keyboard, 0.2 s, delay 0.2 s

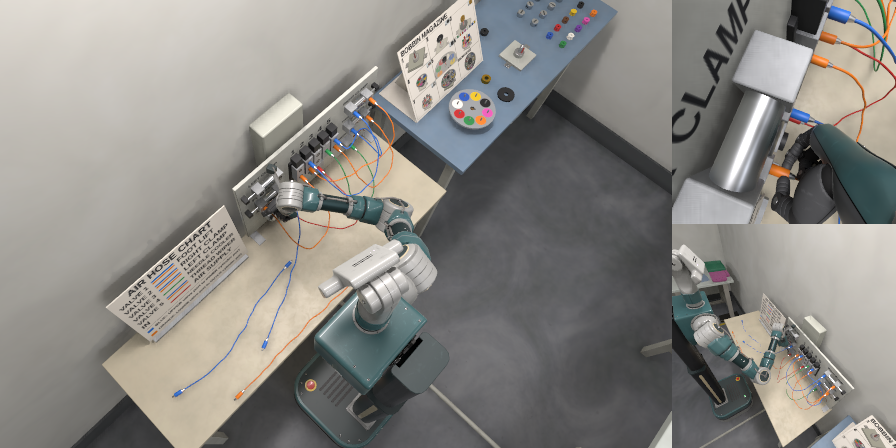R -152 1520 672, -68 72 -17, 54 64 54, 0, tips 17 36 105, 19 57 107, 7 44 64, -9 41 58, -21 40 52. Base. Camera 1702, 4 92 39, 100 -4 0

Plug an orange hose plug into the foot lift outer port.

> a4 r1 w3 k1 e2 l1 little -1 1 -1
